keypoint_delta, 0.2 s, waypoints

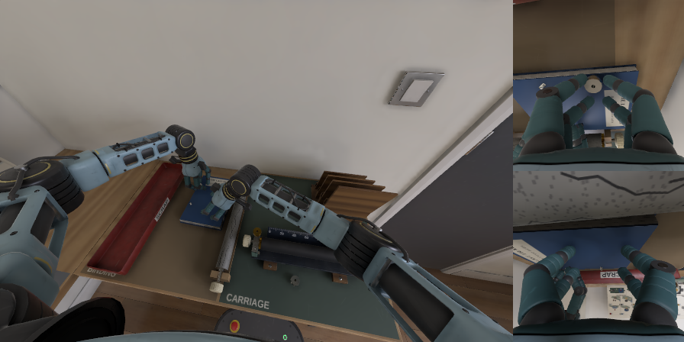R -154 541 337, -57 81 16, -26 0 -97, 61, tips 19 -39 131, 19 38 131, -19 38 131, -19 -38 131. L -217 548 438, 8 100 -3, 29 1 96, 21, tips 18 14 131, 19 -23 133, -19 -14 131, -19 14 131. Base. Camera 586, 0 73 68, 100 0 0

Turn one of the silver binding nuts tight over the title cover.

R501508503497501485504501514t501497501i500493500m500500500r500499500 L500501502496501478502501516t500500500i500520494m500500500r500501500 B500500500
